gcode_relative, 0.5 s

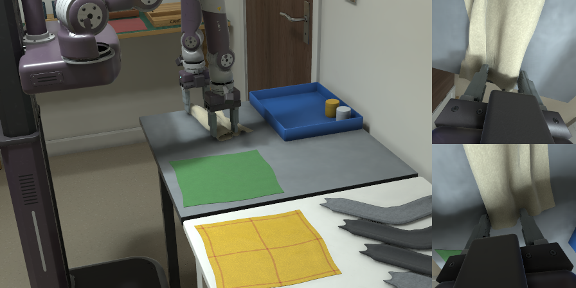R 425 -87 26, 0 0 -100, 99 15 0, 57. L 393 125 25, 0 -1 -100, -99 -15 0, 57. Base. Camera 21 -1671 766, 21 88 -43, 97 -25 -5

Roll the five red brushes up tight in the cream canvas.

T1 G91 G1 X1.9 Y-7.0 Z0.4
T2 G91 G1 X-1.6 Y6.9 Z0.4
